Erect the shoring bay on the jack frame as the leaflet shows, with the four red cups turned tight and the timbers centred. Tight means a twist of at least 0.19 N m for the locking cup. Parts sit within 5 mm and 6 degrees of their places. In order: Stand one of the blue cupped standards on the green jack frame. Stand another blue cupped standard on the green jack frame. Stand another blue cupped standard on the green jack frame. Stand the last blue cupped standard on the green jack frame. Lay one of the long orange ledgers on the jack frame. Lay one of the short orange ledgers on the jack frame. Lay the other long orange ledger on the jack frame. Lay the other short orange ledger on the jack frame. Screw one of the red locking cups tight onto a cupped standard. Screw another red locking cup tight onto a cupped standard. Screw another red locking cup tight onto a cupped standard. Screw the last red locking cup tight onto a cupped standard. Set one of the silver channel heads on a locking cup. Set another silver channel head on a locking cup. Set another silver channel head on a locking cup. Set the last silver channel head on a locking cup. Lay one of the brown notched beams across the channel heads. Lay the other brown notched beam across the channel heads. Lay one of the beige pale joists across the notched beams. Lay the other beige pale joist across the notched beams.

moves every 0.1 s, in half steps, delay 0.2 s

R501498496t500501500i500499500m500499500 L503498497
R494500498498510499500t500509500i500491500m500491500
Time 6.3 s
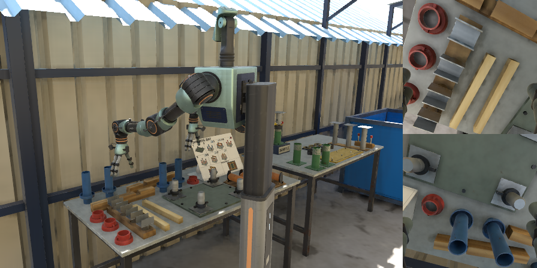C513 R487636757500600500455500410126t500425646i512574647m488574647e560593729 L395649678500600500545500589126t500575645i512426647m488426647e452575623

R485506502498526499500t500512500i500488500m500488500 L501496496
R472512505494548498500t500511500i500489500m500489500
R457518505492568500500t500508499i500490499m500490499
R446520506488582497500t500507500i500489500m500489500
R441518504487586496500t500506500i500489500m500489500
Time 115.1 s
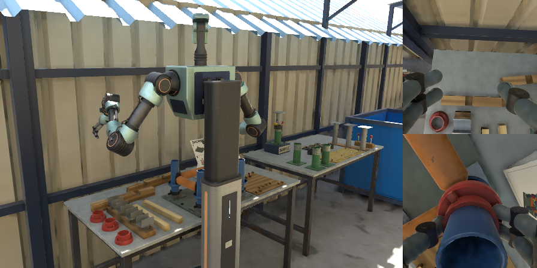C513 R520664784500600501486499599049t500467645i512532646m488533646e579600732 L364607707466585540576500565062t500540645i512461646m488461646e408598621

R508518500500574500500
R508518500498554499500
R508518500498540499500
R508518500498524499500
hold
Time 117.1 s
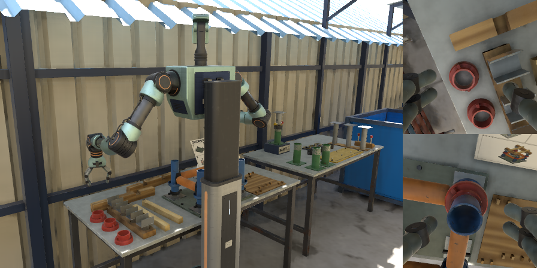C513 R519643789496600504560500580074t500454645i512546647m488545647e589589745 L363666670497599511596500528075t500546645i512455646m488455646e414594602

R471456573519524520500 L501588467488510499500
R480472549515518514500 L500560484
R491486525510510509500 L500530492498502501500
hold
L502498499500500500500
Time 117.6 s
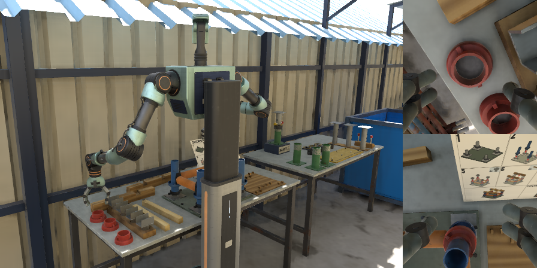C513 R511631807481596521575500566073t500454645i512545647m488545647e593577758 L363689661500600500598500518075t500546645i512455646m488455646e420602612

hold
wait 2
R501498498
L501506498
L500520500500498500500
L499536502502496501500
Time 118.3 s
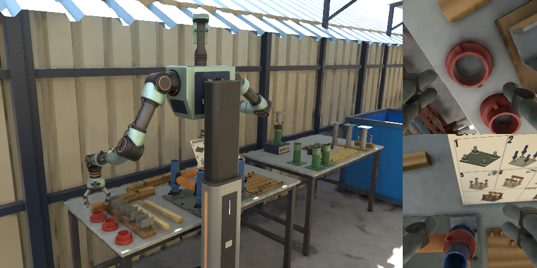C513 R511631807481596522576500565073t500454645i512545647m488545647e593576758 L364690661500600500598500518075t500546645i512455646m488455646e420602613

L499552502502494501500
L499552498t500495500i500505500m500505500
L500542500
L501524498499500502500t500495500i500505500m500505500
L502510499t500495500i500505500m500505500
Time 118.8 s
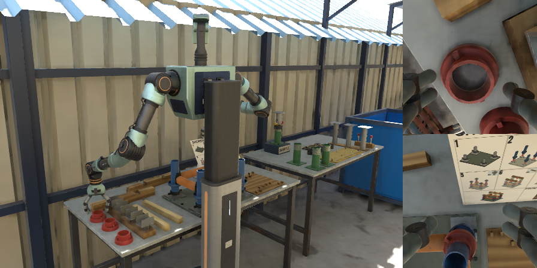C513 R511631807481596522576500565073t500454645i512545647m488545647e593576758 L363700661500600501598500521074t500546645i512455646m488455646e420604620

L501502498t500495500i500505500m500505500
Lt500495500i500505500m500505500
Lt500495500i500505500m500505500
Lt500495500i500505500m500505500
Lt500501500i500505500m500505500
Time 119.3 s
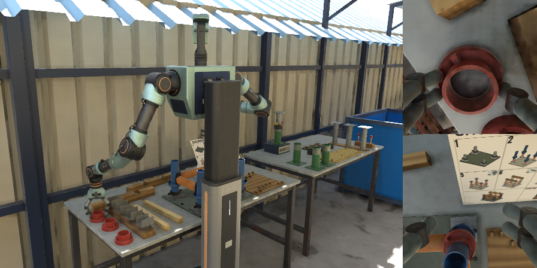C513 R511631807481596522576500565073t500454645i512545647m488545647e593576758 L363704661500600500598500521058t500538645i512463646m488463646e420605623

Lt500501500i500500501m500505500
Lt500499500m500500501
Lt500486498i500508499m500507499
Lt500475493i500518495m500516496
Lt500467489i500525493m500523493
L501488498t500469489m500523493
L500472500t500469489i500525493m500524493
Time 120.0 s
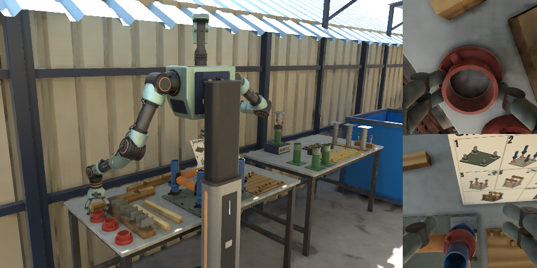C513 R511631807481596522576500565073t500454645i512545647m488545647e593576758 L363704661500600500598500521051t500535645i512466647m488468647e420605623

L496450507
L491428518500498500500
L484412537500496500500
L481402555500496500500
L484402574500496500500
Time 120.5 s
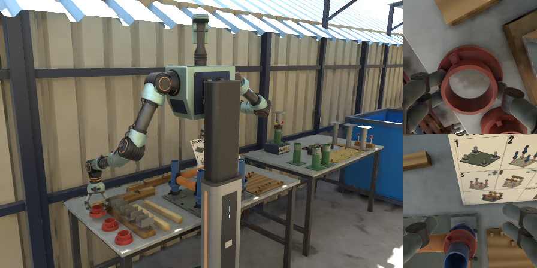C513 R511631807481596522576500565073t500454645i512545647m488545647e593576758 L362695663500600500598500521049t500534645i512467647m488468646e420604618

L489410586500494500500
L495416594500494500500
L499420595500494500500
L501420602502494501500
L503424601500494500500
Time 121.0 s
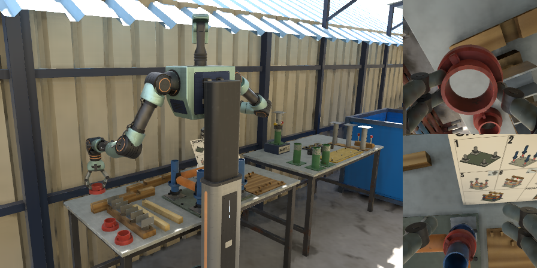C513 R511631807481596522576500565073t500454645i512545647m488545647e593576758 L358671683499600500597501526049t500534645i512467647m488468646e416604628

L503426601500494500500
L505426603500494500500
L505428601500496500500
L507426604502496501500
L507432595502494501500
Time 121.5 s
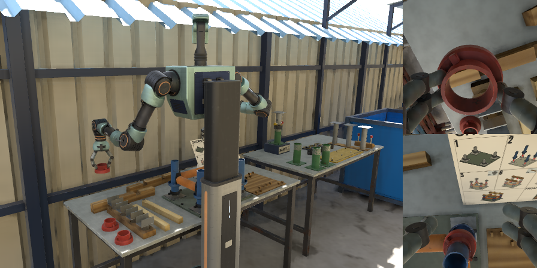C513 R511631807481596522576500565073t500454645i512545647m488545647e593576758 L359651711499600500595501532049t500534645i512467647m488468646e414602654

L506440583
L505450566500496500500
L503462549
L503476526
L502488509
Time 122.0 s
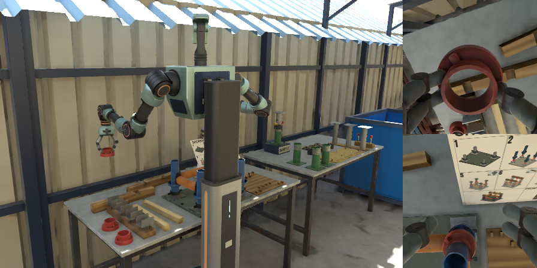C513 R511631808481596522576500565073t500454645i512545647m488545647e593576758 L360635735499600500594501535049t500534645i512467647m488468646e412592677

hold
hold
hold
hold
hold
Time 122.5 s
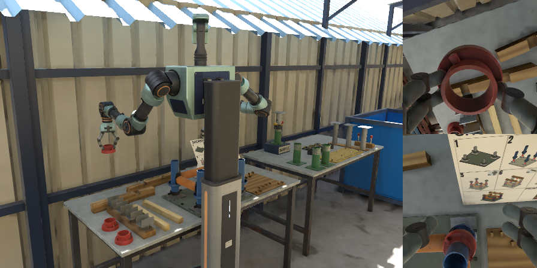C513 R511631807481596522576500565073t500454645i512545647m488545647e593575758 L360633739499600500593501536049t500534645i512467647m488468646e412590680

hold
L500494494
hold
L501496496
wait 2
B494500495
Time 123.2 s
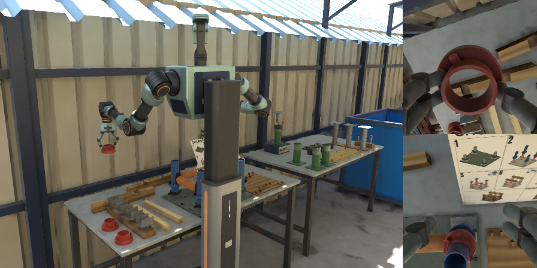C513 R511631807481596522576500565073t500454645i512545647m488545647e593576758 L360633739499600500593501536049t500534645i512467647m488468646e412590680

B485500485
B473501474
B463502464
B453502456
B445503448
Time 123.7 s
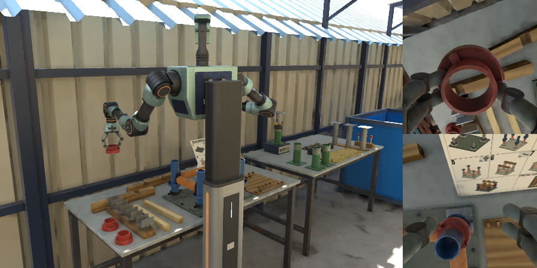C513 R523632802482596523579500561073t500454645i512545647m488545647e601575750 L368633741500600500595500531049t500534645i512467647m488468646e417590679

B440504443
B437504439
B435504437
B434505436
B433505435
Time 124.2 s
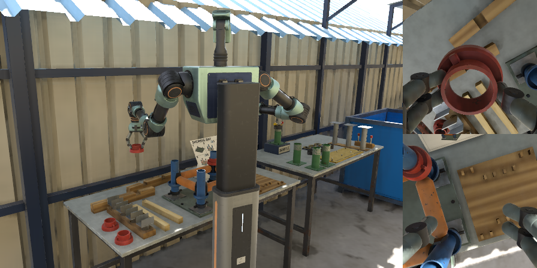C513 R569631768487596527590500544073t500454645i512545647m488545647e633575705 L406632741499600501599501510049t500534645i512467647m488468646e438590672

B438504440
B442503443
B451503452
Lt500470490m500525492 B457502459
B468502469
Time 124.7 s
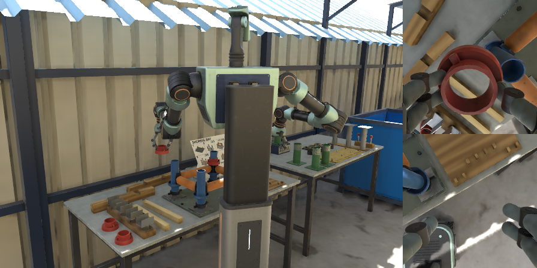C513 R610631723493595529597500522073t500454645i512545647m488545647e657576647 L444632734499600501599501488049t500534645i512467647m488468646e460590659

B479501479
B490500490
hold
hold
hold
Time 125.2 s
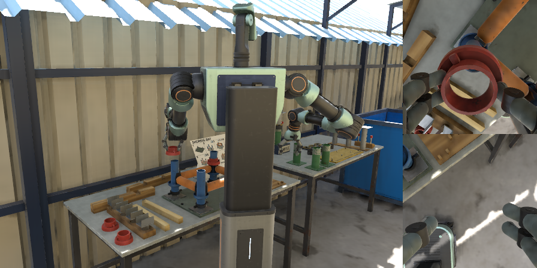C513 R622631704496595530599500514073t500454645i512545647m488545647e664576619 L458632729499600501598501479049t500534645i512467647m488468646e469590652

hold
hold
hold
hold
hold
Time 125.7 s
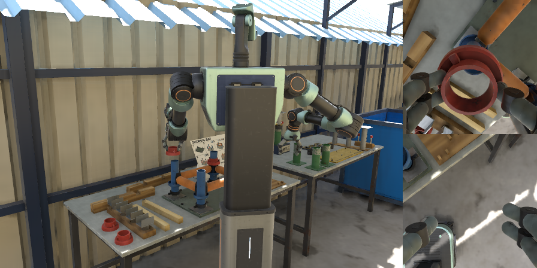C513 R622631705496596529599500514073t500454645i512545647m488545647e664575619 L458633729500600501598501479049t500534645i512467647m488468646e469590652

hold
L507508506500502500500
L514520510
L512538508500502500500
L506552502
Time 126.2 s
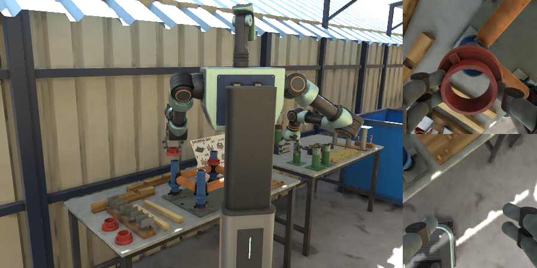C513 R622631706496596529599500514073t500454645i512545647m488545647e664576619 L459635731500600500598501479049t500534645i512467647m488468646e470590652

L502552499
L501544498
L499538498
L499538496
L499540498
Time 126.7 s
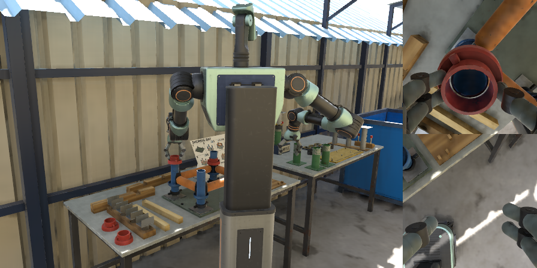C513 R622631705496596529599500514073t500454645i512545647m488545647e664575619 L460648732499600500598501478049t500534645i512467647m488468646e471590652

L499544498
L499548498
L499546498
L499536498
L501526498
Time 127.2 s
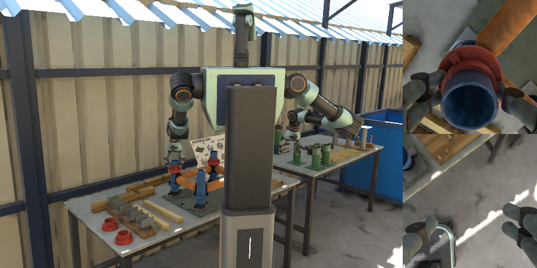C513 R622631705496596529599500514073t500454645i512545647m488545647e664576619 L460661731500600500598500478049t500534645i512467647m488468646e471589653

L499518498
hold
Lt500469490m500524494
hold
L501516498500504500500
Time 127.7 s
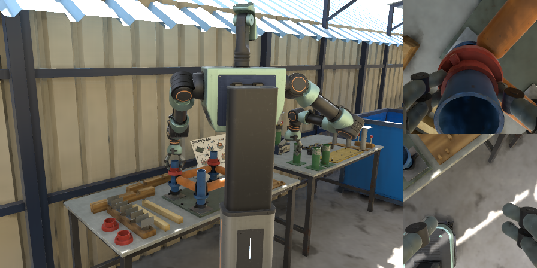C513 R622631705496595530599500514073t500454645i512545647m488545647e664576619 L460664731499600501598501478049t500534645i512467646m488469646e471587655

L499518498500516500500
L499518498500534500500
L499518498500564500500
L499518498498590499500
L499518498498600501500
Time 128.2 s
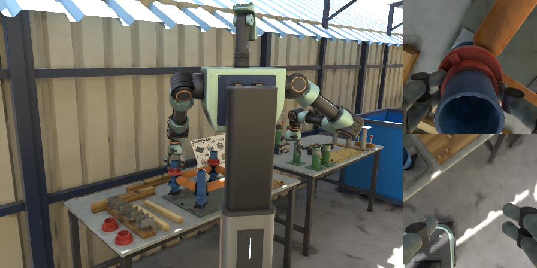C513 R622631705496595530599500514073t500454645i512545647m488545647e664576619 L460664731500600501592501461049t500534645i512467646m488469646e471587655

L501518498500604500500
L501520498500606500500
L501520498500608500500
L501520496500604500500
L501520496500604500500
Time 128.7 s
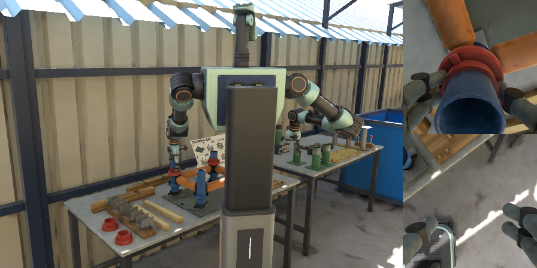C513 R622631705496595530599500514073t500454645i512545647m488545647e664576619 L460664732500600501523501403049t500535645i512468646m488469646e470586655

L501520496500606500500
L501520496500606500500
L501522496498604499500
L501522496498604499500
L502522494499606498500
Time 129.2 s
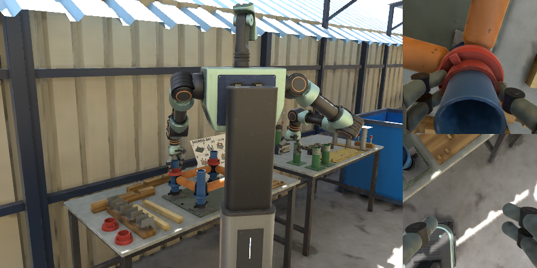C513 R622631705496595529599500514073t500454645i512545647m488545647e664576619 L460665732500600501433501426049t500535645i512468646m488469646e470586656

L500522494498602499500
L500522494498588499500
L500524494498572499500
L500524494500554500500
L500524494500538500500
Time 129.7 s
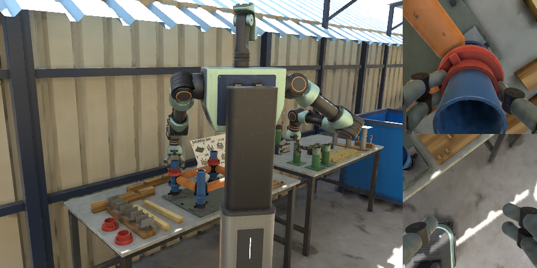C513 R622631705496595529599500514073t500454645i512545647m488545647e664576619 L460665732501600500400501505049t500534645i512468646m488469646e470585657

L500524494498522499500
L500524492
hold
hold
L500524492498510499500
L500524492498518499500
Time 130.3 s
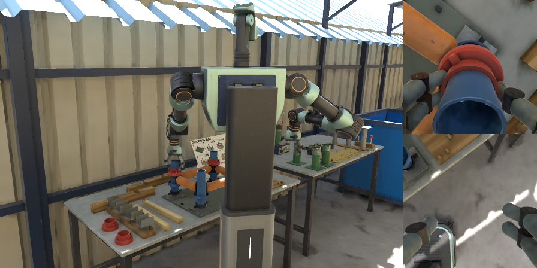C513 R622631705496595529599500514073t500454645i512545647m488545647e664576619 L460665732501600501404500526049t500534645i512467646m488469646e470585657

hold
hold
L500524492498504499500
hold
hold
L501526490t500476493i500518496m500518496
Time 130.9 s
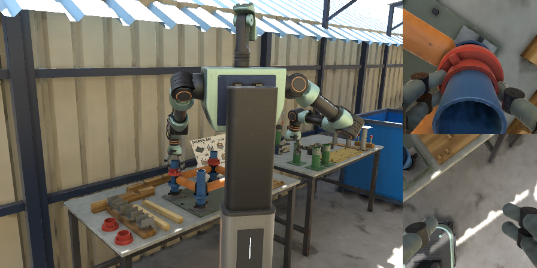C513 R622631705496595530599500514073t500454645i512545647m488545647e664576619 L460665732501600501406500533049t500534645i512467646m488469646e470584657

Lt500492498i500506499m500506499
L500524492t500501500i500499500m500499500
Lt500502500i500498500m500498500
Lt500503501i500497501m500496501
L499518489498502501500t500503500i500495501m500494501
L499502489t500511501i500486502m500484502
L499482489t500513500i500484502m500481502
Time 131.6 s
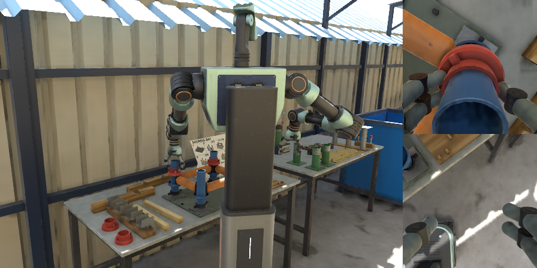C513 R622631705496595529599500514073t500454645i512545647m488545647e664576619 L460665732501600500406501534052t500537645i512467644m488469645e470584657

L500446492t500512500i500484501m500481501
L498416491t500503500i500496500m500494500
L497422481500498500500t500498500i500501500m500502500
L489450464500496500500i500504500
L471476440500494500500m500504500
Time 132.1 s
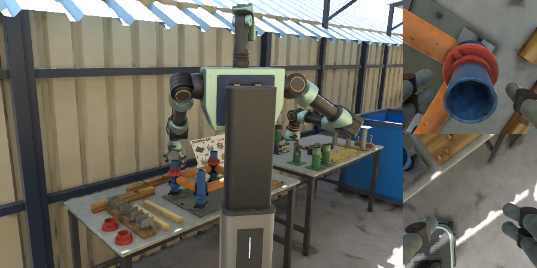C513 R622631706496596529599500514073t500454645i512545647m488545647e664575619 L460655732501600500406501535083t500550645i512451646m488450647e471589653

L450492418498490499500
L435508403499486498500
L424522398500484500500
L420532399500484500500
L419534403498484499500
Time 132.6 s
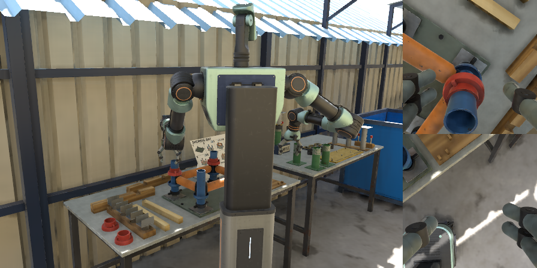C513 R622631705496596529599500514073t500454645i512545647m488545647e664576619 L451649715501600500404501527076t500547645i512454646m488454647e464600637

L420534407498484499500
L418538407500484500500
L418540407500484500500
L420538407500484500500
L420538407500484500500
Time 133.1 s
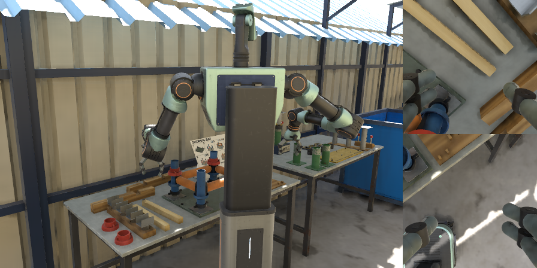C513 R622631705496596529599500514073t500454645i512545647m488545647e664576619 L429658689500600500401500513075t500547645i512454646m488454647e444603611

L420538407500486500500
L421538410500486500500
L421540410500484500500
L423544412500484500500
L423548412500486500500
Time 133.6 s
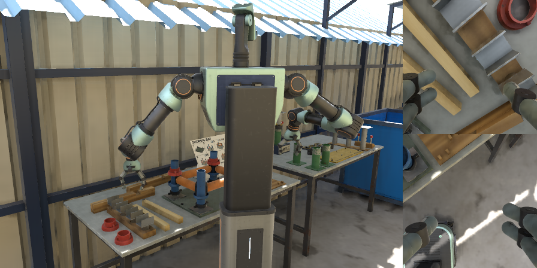C513 R621631705496596529599500514073t500454645i512545647m488545647e664576619 L408669664500600500400500498075t500547645i512454646m488454647e426592590

L427554418502486501500
L435558426501488502500
L456556448499490502500
L478546475
L494526492
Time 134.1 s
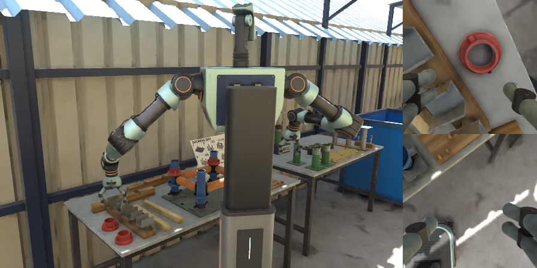C513 R621631705496596529599500514073t500454645i512545647m488545647e664576619 L388683642500600500401500485075t500547645i512454646m488454647e420585582

hold
L501498498
hold
L501500496
L502512499
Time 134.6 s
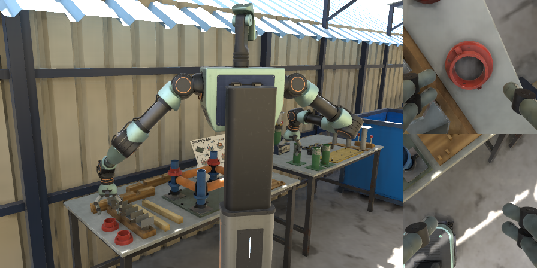C513 R622631705496596529599500514073t500454645i512545647m488545647e664576619 L385690639500600500402500483075t500547645i512454646m488454647e423588585

L502528499
L502544501
L502554501t500498500i500504500m500504500
L502546499i500505500m500505500
L502532499t500497500i500505500m500505500
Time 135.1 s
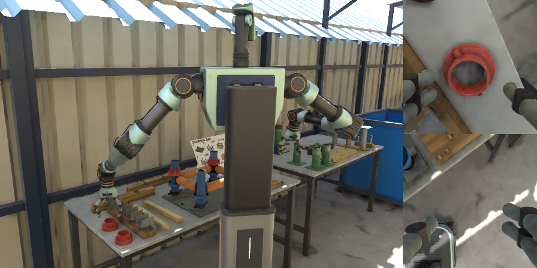C513 R622631705496596529599500514073t500454645i512545647m488545647e664576619 L385696639500600500402500483075t500547645i512454646m488454647e426592589

L501516498t500495500i500505500m500505500
Lt500495500i500505500m500505500
Lt500495500i500505500m500505500
Lt500495500i500505500m500505500
Lt500495500i500505500m500505500
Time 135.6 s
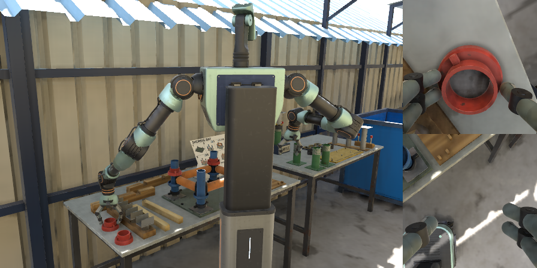C513 R622631705496596529599500514073t500454645i512545647m488545647e664576619 L385703639500600500401500483064t500542645i512461646m488461647e429595596

Lt500495500i500505500m500505500
Lt500495500i500505500m500505500
Lt500501500i500499500m500501500
Lt500489498i500508498m500508498
L502498499t500477494i500517496m500517496
Lt500468490i500524494m500524494
Lm500523494
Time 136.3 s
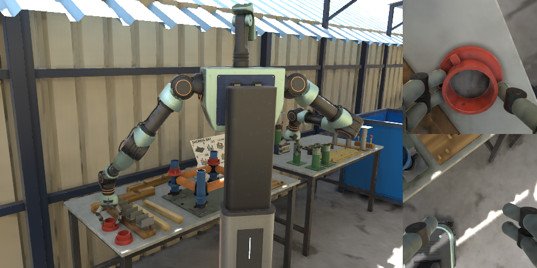C513 R622631705496596529599500514073t500454645i512545647m488545647e664576619 L385703639500600500402500483053t500537645i512466647m488467647e429595596

Lt500469490i500524494m500524494
hold
L501490498
L501476498
L498456499500490500500
L497436497502474501500
L499418498502456501500
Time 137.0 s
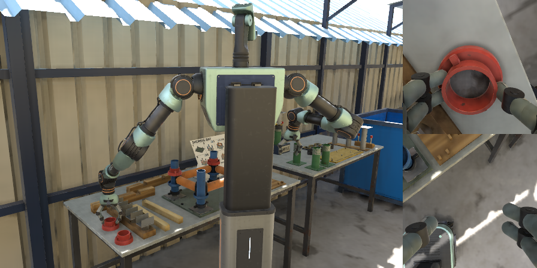C513 R621631705496596529599500514073t500454645i512545647m488545647e664576619 L385702639500600500402500483049t500534645i512468646m488468646e429595593

L504414501500444500500
L511414513500436500500
L520420524501432498500
L526426534501428498500
L529432539501424498500
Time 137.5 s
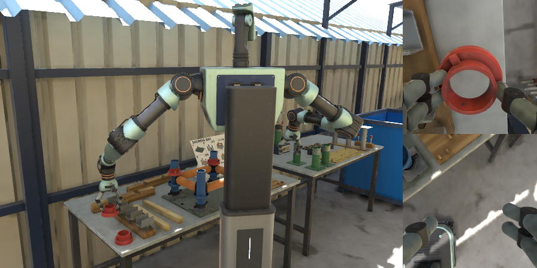C513 R621631705496596529599500514073t500454645i512545647m488545647e664576619 L386682640499600500417499444049t500534645i512468646m488468646e419583580

L532432542500420500500
L533434544500420500500
L534434549500418500500
L536434551501416498500
L537432554501414498500
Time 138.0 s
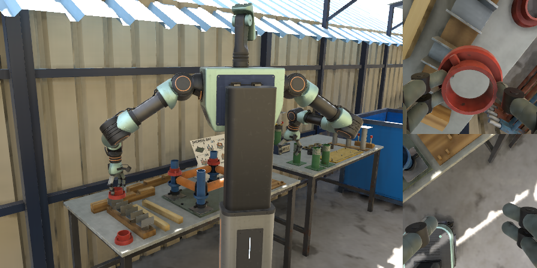C513 R621631705496596529599500514073t500454645i512545647m488545647e664576619 L394664651500600500474500404049t500534645i512468646m488468647e413574581

L539430554500410500500
L539430554500408500500
L540428557502408501500
L539430554502410501500
L536438549500420500500
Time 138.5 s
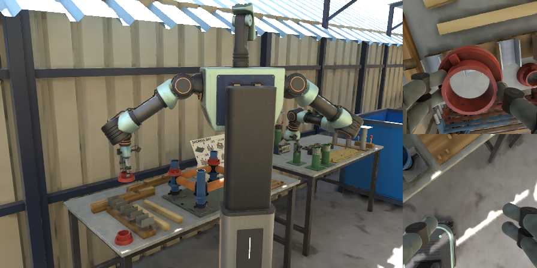C513 R621631705496596529599500514073t500454645i512545647m488545647e664576619 L403647666500600500552500414049t500534645i512468646m488468647e413577588

L531448540500434500500
L521460529500452500500
L513476514500472500500
L505488504500488500500
hold
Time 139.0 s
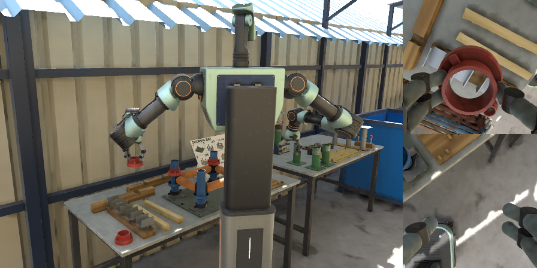C513 R622631705496596529599500514073t500454645i512545647m488545647e664576619 L412632679500600500594500465049t500534645i512468646m488468647e418584600

L501496498
hold
B501497497
B502490489
B504479476
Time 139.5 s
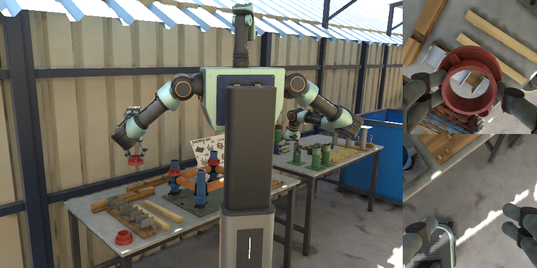C513 R621631705496596529599500514073t500454645i512545647m488545647e664576619 L412631679500600500595500470049t500534645i512468646m488468647e418585601

B506467463
B508457453
B509448444
B509442436
B510438431
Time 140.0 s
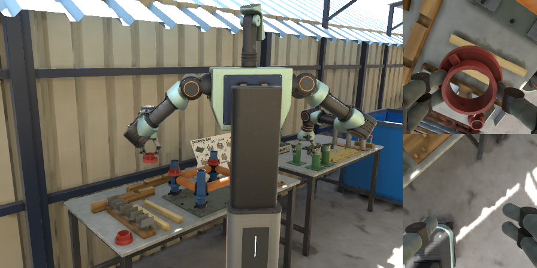C513 R645631700500596530600499503073t500454645i512545647m488545647e679576610 L435632696500600500592499460049t500534645i512468646m488468647e434585618

B510435428
B510434426
B509437429
B509441434
B509445439
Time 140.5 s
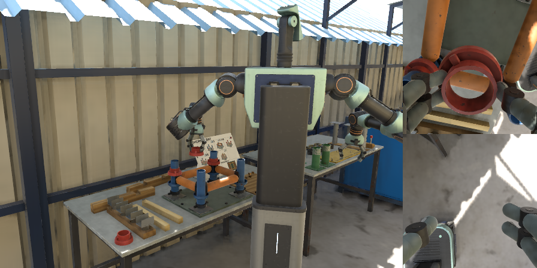C513 R704631677507596529597500478073t500454645i512545647m488545647e714575581 L500632728500600499578500438049t500534645i512468646m488468647e478585652

B508454448
B506464459
B504474471
B503485483
hold
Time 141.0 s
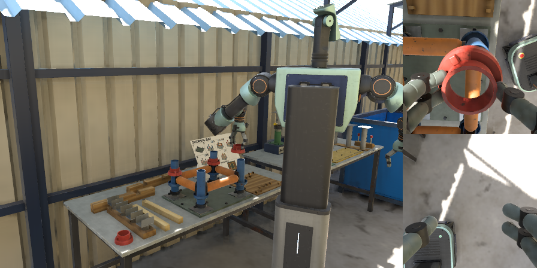C513 R748632647512596527591501458073t500454645i512545647m488545647e735575552 L558631739499600500564500423049t500534645i512468646m488468647e519585671

L493498502501500498500
hold
L499496498
hold
hold
